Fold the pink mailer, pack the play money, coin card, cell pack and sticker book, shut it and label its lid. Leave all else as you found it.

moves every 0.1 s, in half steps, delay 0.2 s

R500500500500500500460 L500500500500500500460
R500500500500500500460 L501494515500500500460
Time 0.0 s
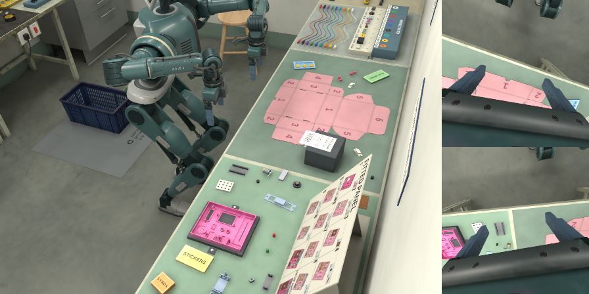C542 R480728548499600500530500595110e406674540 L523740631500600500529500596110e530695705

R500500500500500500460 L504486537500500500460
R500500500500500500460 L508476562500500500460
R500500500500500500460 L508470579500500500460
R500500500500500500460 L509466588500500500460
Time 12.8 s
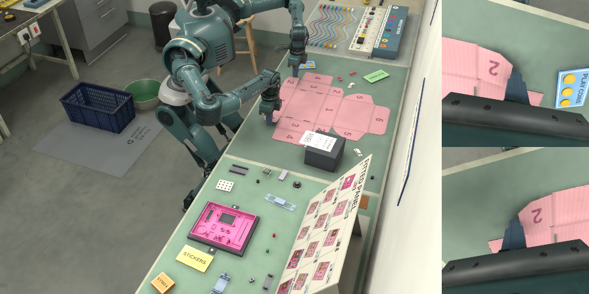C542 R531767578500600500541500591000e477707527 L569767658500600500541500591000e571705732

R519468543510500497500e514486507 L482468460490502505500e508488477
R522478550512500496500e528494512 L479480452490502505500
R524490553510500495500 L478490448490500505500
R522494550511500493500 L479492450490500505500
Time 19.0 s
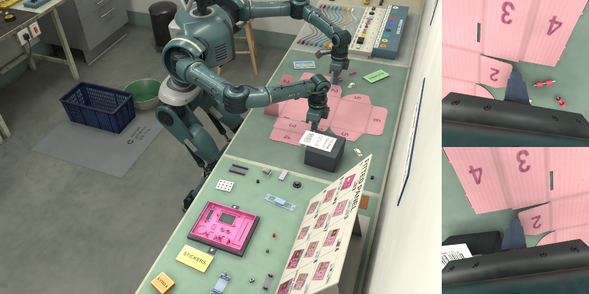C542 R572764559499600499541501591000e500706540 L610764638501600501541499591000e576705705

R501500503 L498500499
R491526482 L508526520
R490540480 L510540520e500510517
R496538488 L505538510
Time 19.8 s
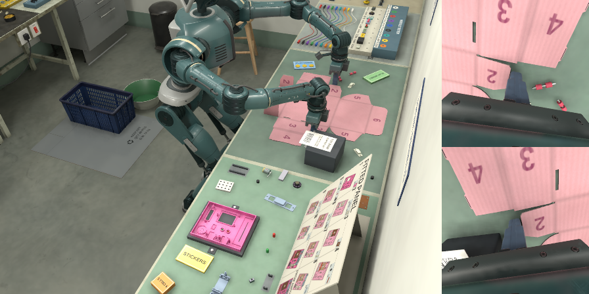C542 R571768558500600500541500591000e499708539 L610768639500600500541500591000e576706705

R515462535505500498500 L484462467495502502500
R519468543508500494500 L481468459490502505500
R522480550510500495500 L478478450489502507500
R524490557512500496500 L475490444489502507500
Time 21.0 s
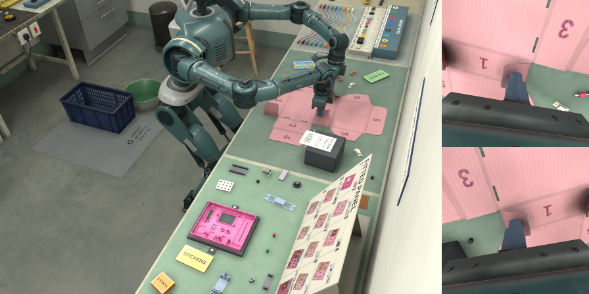C542 R582763582507599515540483590000e508709548 L599763616493599485541517590000e575709693

R502522505 L498522495
R501516503 L499514497
L500508500
hold
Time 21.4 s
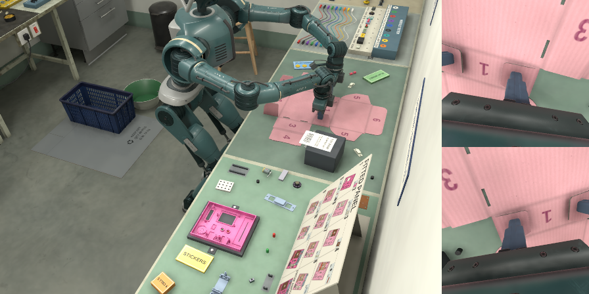C542 R583768584507599515540483590000e509711549 L598768614493599484541517590000e575711692

hold
R498492495 L502492505499500502540e502486507
R496476488 L507474511500500500540e503482510
R492458476498500499500 L513458524503500499540e504480514
R486454467496500501500 L514456533505500498540e504472518
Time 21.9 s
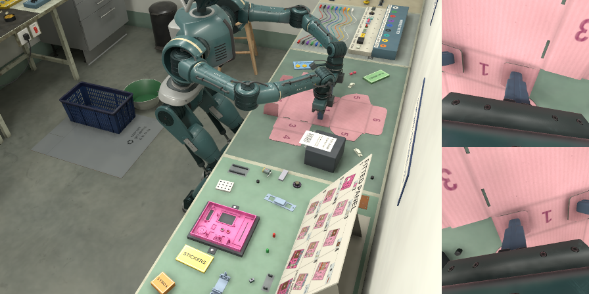C542 R583767583507599515540483590000e508710548 L599767615493598484541517590007e575709693

R481466459492500504500 L518464540510500497540
R479472457492500506500 L518474545512498496540
R477466469499500502500 L507474541510486495539
R475458491508500496500 L492470533510472497500
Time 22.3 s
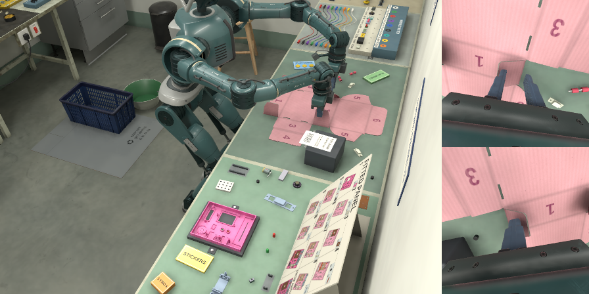C542 R579758575505599511541488590000e505705544 L602758622495599489541512591043e576704698

R471454522515500493500 L479462531511460500500
R472460549517500493500e477486481 L471460534511452500500
R480476574515500495500 L461466533506448500500
R490492588510500495500 L450480527501446503500
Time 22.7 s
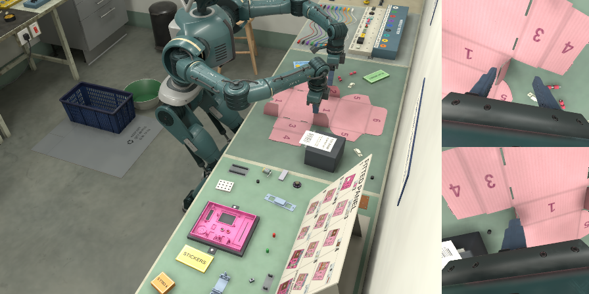C542 R573749576509598518540480589000e498703539 L600751630499600496518504598078e576699704

R494504594510500497500 L442490520499446504500e496490541
R496504594510500497500 L438496518496446505500e495488537
R494504594510500497500 L437498516494446504500e495496537
R495512585508500496500 L437498516494446504500e495500538
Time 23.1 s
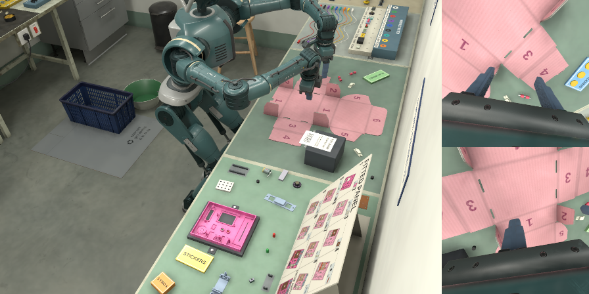C542 R571748595512596526539471587000e502704542 L588747635499600496477504597078e575696712

R496536560505500498500 L437498516494446506500
R497558533504500499500 L437498516494446506500
R500566513503500499500 L438498514494446504500
R499568504 L437498516494444504500
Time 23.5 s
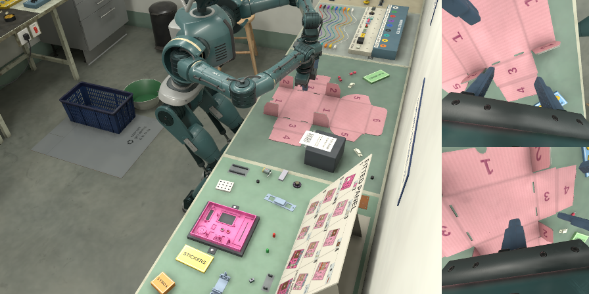C542 R570753611514594530539467586000e506708546 L574746639498600490440507580078e574696720

R500558500 L442510515494446504500
R501548498 L446526515496452505500
R501538498 L465548509497470503500e499516508
R500528500 L486564504499488502500e502524501
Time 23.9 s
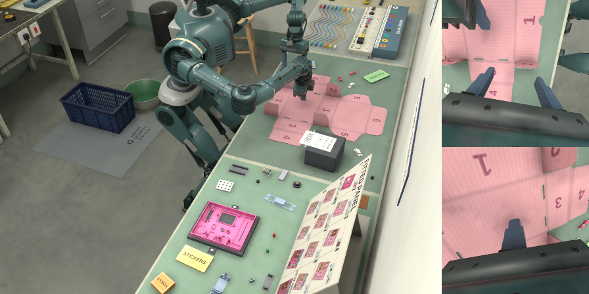C542 R570767612514594531539466586000e506715546 L561748643500599485413508549078e573697725

R500532500 L497562501
R500536500 L503550499499500502500e502538501
R500536500 L504528499e500532500
hold
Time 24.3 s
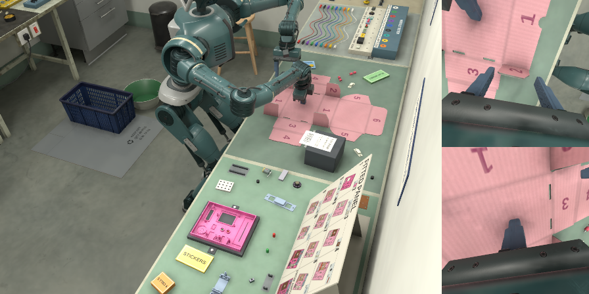C542 R570769612515594532538465585000e505716546 L557760643501599485409507540078e574703725

hold
R500536500
hold
hold
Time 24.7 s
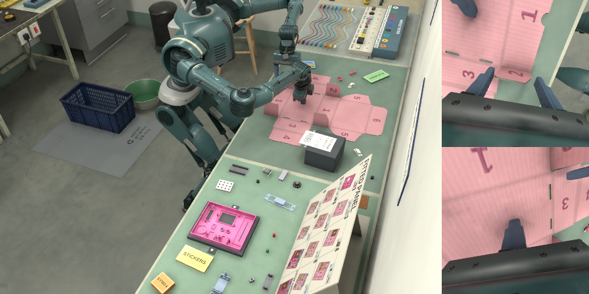C542 R570769612515593532538465585000e505716546 L557762644501599484409507540078e573705725

L503502497
hold
hold
L504502499
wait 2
L513502494
L522500491500500500500
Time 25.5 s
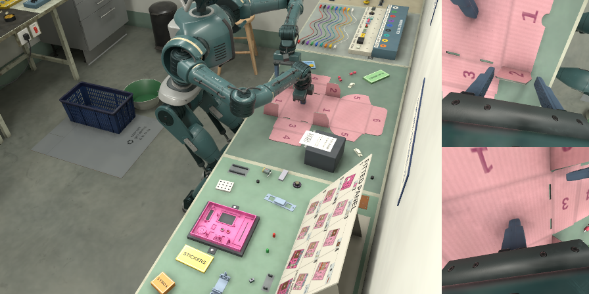C542 R570769612515593532538465585000e505716546 L557762643501599484409507540078e574705725

L520492492499500497500
L515484495496498492500
L517478493496498488500
L524476492494498487500e499504502
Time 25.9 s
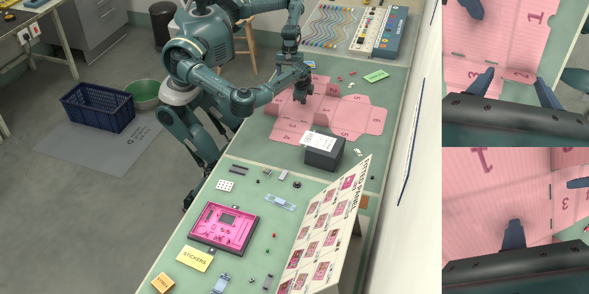C542 R570769612515593532538465585000e505716546 L560761642502599484409509540078e574704725

L529476489495498490500e500508500
L534478489496498492500
L540480484496498492500
L544484484
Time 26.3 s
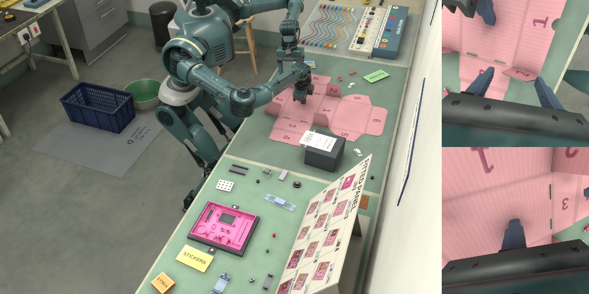C542 R570769612516593532538465585000e505716546 L563755641509598481409516539079e574704725

L545490482498498495500
L545496482498498493500
L547502483
L545508482498498495500
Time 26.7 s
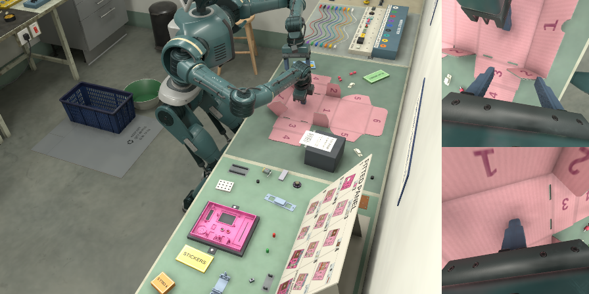C542 R570769612516593532538464585000e505716546 L571750637511597479409519538078e574702722

L542516483498500495500
L540520484499500496500
L531520490
L518516496
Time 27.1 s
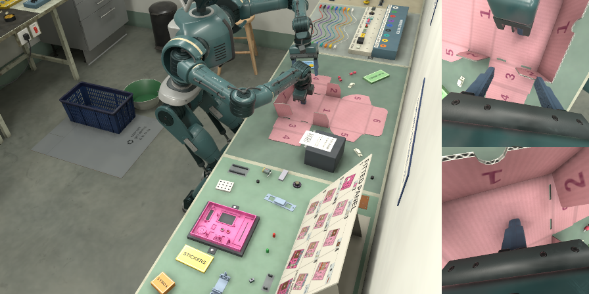C542 R570769612516593532538464585000e505716546 L579750634514597478410521537078e575703720

L501504503
L491492507502500501500
L495480509507502511500
L507470505511504523500
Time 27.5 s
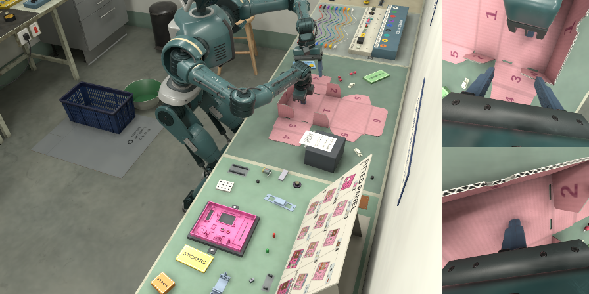C542 R570769612516593532538464585000e505716546 L580750633514597479410521537078e575703720

L535470491511504527500e506480460
Re503506503 L564474474511504527500e509482439
L584486460508504520500e507490422
L593502452505502510500
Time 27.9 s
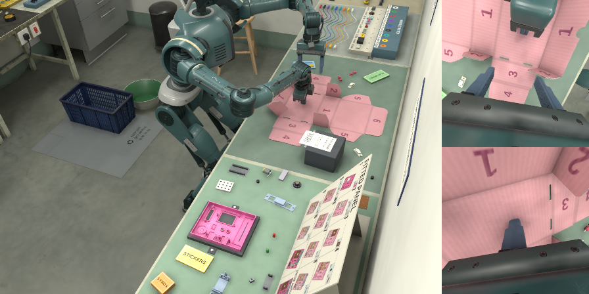C542 R570769612516593532538465585000e505716546 L584744633497599486409503540078e576699711

L585526458502500505500
L567548467501500503500
L538568482501500503500
L515576493
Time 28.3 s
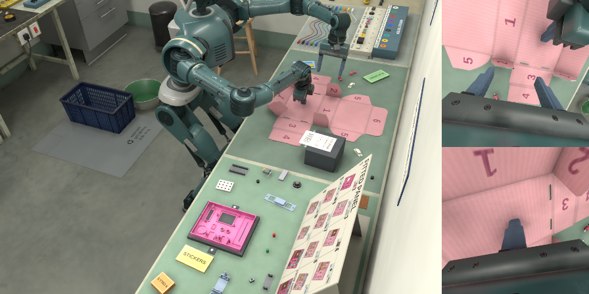C542 R570769612516593532538464585000e505715546 L602745623488599490409494542078e575701694

L506570500
L502554501
L494532504
L485510507e503496522
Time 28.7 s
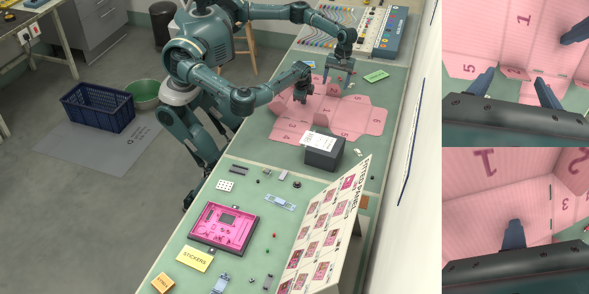C542 R570769612516593532538465585000e505715546 L605760622487599490409493542078e575708693

L485496507501500503500
L490486505504502508500
L487480506506502513500
R498536499 L484478509507502515500
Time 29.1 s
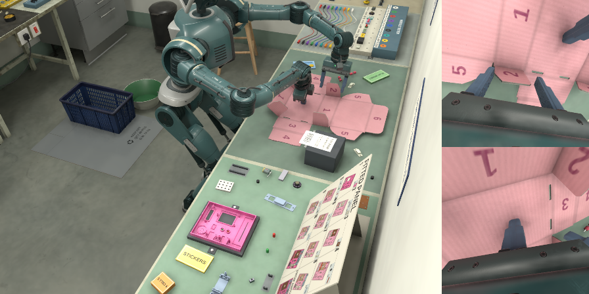C542 R570769612516593532538464585000e505716546 L602760623487599490409492542079e576707695

L477478511505504515500
L473478511506504513500
L467482516507502511500
L464488517507502511500
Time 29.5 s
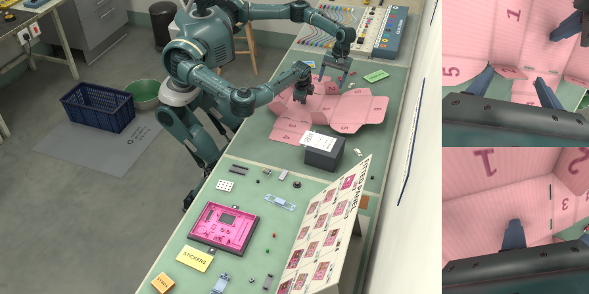C542 R570769612516593532538464585000e505716546 L599754625480598493411484543079e576705695

L462494518505502510500
L460498518505502510500
L462504518506502513500
L464508517506502513500
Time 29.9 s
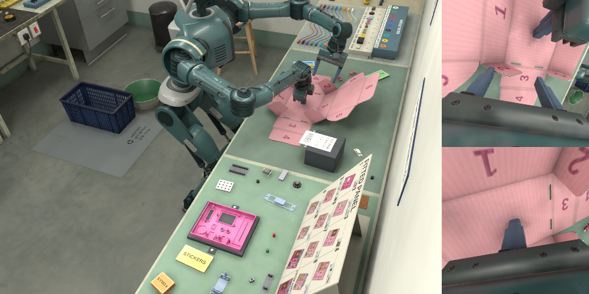C542 R570769612516593532538464585000e505716546 L592750628476597496412480543078e576704699

L464516517
L464520517
L476524513504500506500
L487526508
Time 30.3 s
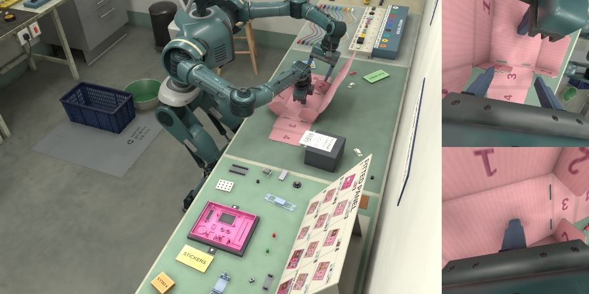C542 R570769612516593532538464585000e505716546 L584750632472596497413476544078e576705704

L494532506
L496536505
L501534504
L503532503
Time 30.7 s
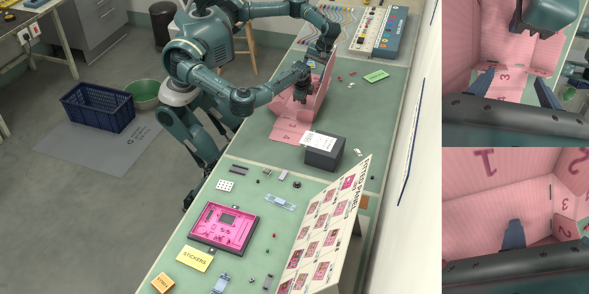C542 R570769612516593532538464585000e505716546 L580751633471596497414475544076e576706706

hold
hold
R491516495497500501500
R481494487499502497500
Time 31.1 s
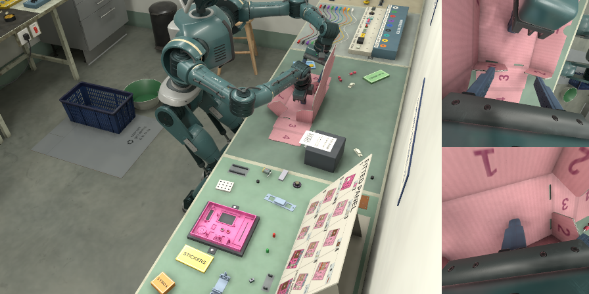C542 R570769612516593532538464585000e505716546 L580752633472596497413476544076e576706706

R469464480498504493500
R464434483499506485500
R446432502498508480500
R428444523499510478500
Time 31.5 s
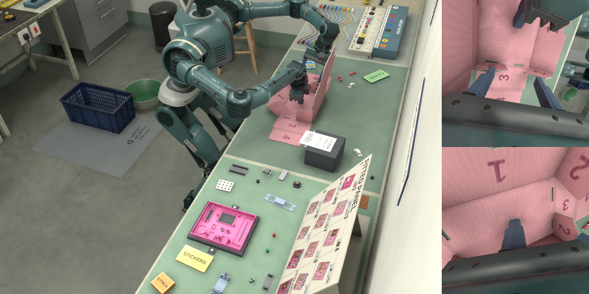C542 R565763610522593530538463585000e499712539 L580752633472596497414476544076e576706706

R423460543497510478500e478470484
R428476559496508482500
R438496578496506486500
R451516589497506490500
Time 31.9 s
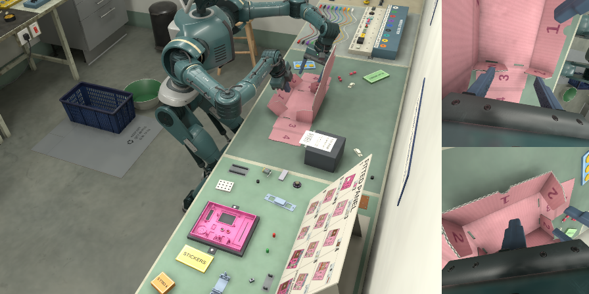C542 R549751616540588526537458583000e494706536 L580752633471596497414476544076e576706706

R473540582496506492500
R494556566498504495500
R515554548499502496500
R534542531498504495500
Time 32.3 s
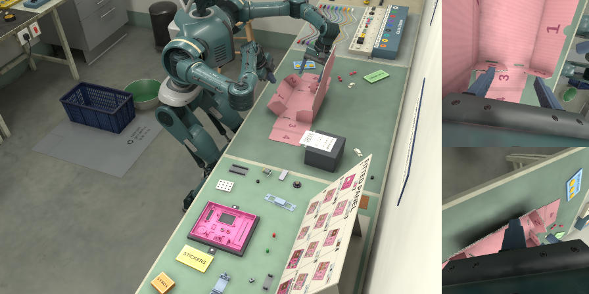C542 R540756634549585521537458583000e509711549 L580752633471596497414476544076e576706706

R549512511496506492500e520500528
R558484497495506490500e512478513
R557474488494506487500
R551480488494506487500
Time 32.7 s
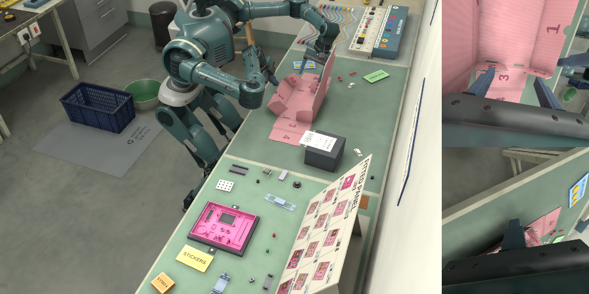C542 R548761640554582517538458583000e514712555 L580752633472596497414476544076e576706706

R542488489496506488500 L504530501506498502500
R533494491497504490500 L504532501506498496500
R522498493 L504534501507496487500
L504536501507496479500
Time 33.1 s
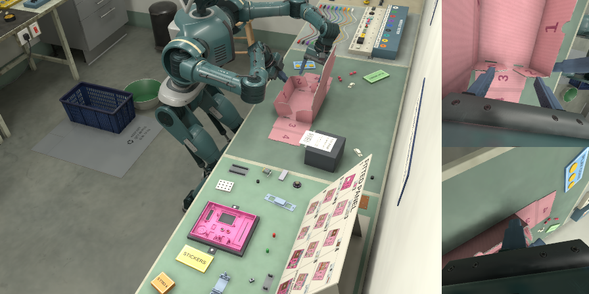C542 R557757638562578512537458583000e515710557 L580752633474596497413478544076e576706707

L506538502508498477500
L506538500508498477500
L504538501506498483500
L499540504506498489500
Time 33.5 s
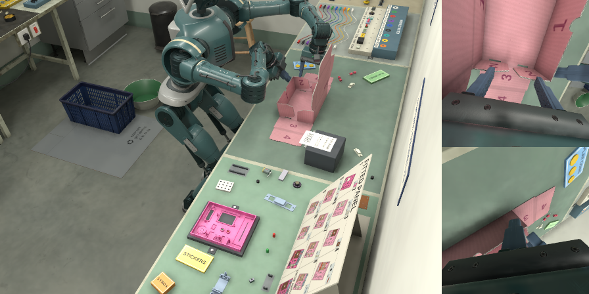C542 R559757637563577511537458583000e515710556 L581753632492600497409494542077e576704707

L495540507504500495500
hold
hold
hold
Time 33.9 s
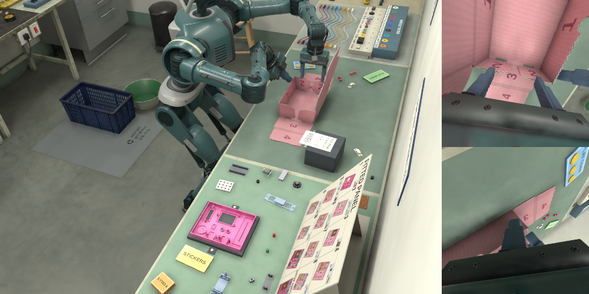C542 R559757637563577511537458583000e515710556 L583753631500600498409500541076e576703707

hold
R502502501
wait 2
R483498477501498509500 L494540506503500497492
R464494453502496518500
R448490431502492524500e441478428 L494538506
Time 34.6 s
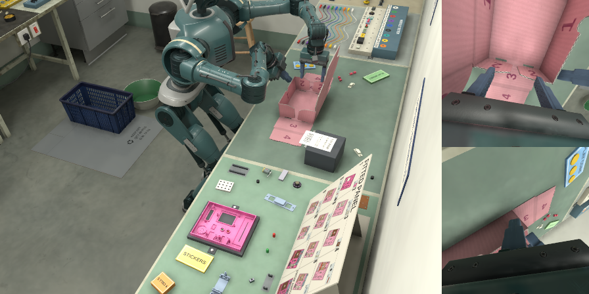C542 R557757635561579512538459583000e514710554 L582753632499600499409500541070e576703707

R439490415500492530500e425470418
R441488403496494530500
R445488398488494528500
R448488395484496526500
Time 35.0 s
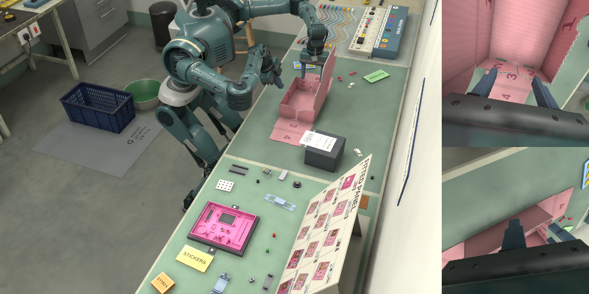C542 R545754617543589514541467585000e498705538 L583754632500600499409500541067e576703707

R453488392484496526500
R461490389485496524500e416478462
R471494390485494524500
R491504388489492524500
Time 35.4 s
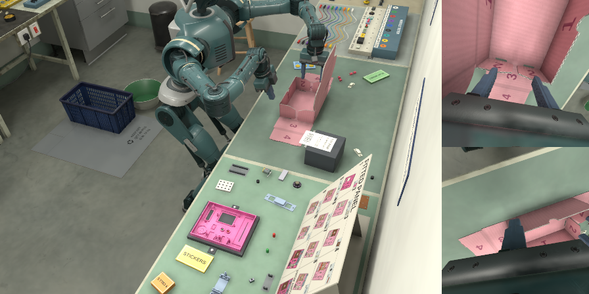C542 R534752594526596505542484589000e479700528 L583754632500600499409500541067e576703707

R510514387495490521500
R522522389497490520500
R527522393500490519500
R529524394500490519500
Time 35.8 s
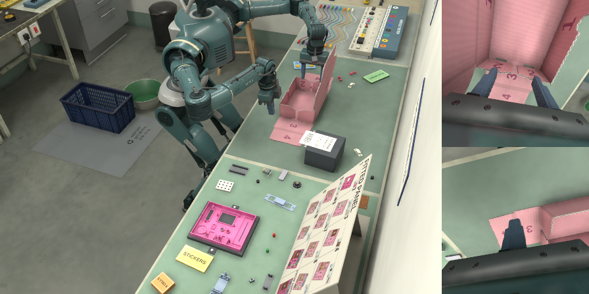C542 R534754570509600502538494592000e468702525 L583754632500600499409500541067e576703707

R529526400500490519500
R524536421499490515500e520506505
R516550448497494508500e518510504
R509552474497498503500e510516501
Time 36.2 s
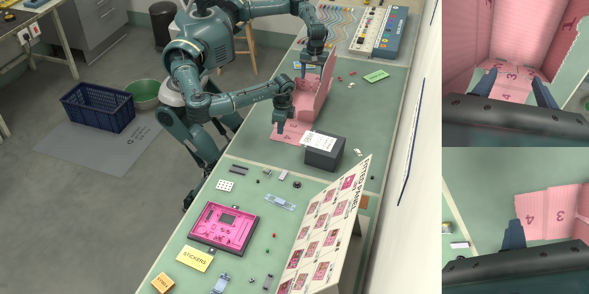C542 R539760549495600504531498595000e470704525 L583754632500600499409500541067e576703707

R503548491e504518501
R503534499e502512501
R502522501e500506500
hold
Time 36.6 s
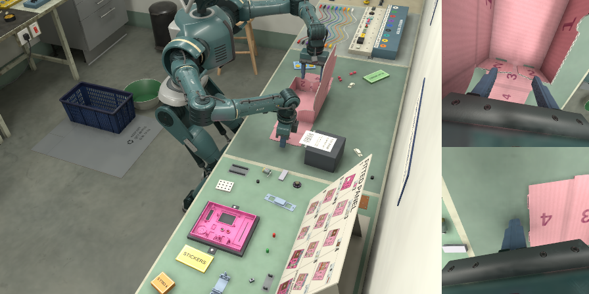C542 R540770545494600503530499595000e471707525 L583754632500600499409500541067e576703707

R502508501
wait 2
R506504508
R510502514
R511500517502500501500
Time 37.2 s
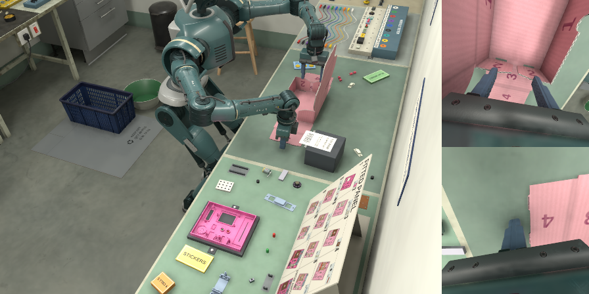C542 R540770545494600502530500595000e472707525 L583754632500600499409501541067e576703707

R508500513
R507500511
R505500510
hold
